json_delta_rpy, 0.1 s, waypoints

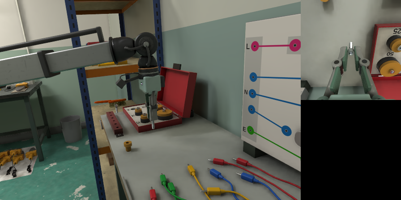R 815 -258 83, 0 0 -100, 1 100 0, 13. Camera 611 -871 310, 30 92 -26, 94 -33 -8

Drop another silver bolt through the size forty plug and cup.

{"arm": {"position": {"x": 18.4, "y": 42.0, "z": 20.7}, "grip": 0.00}}
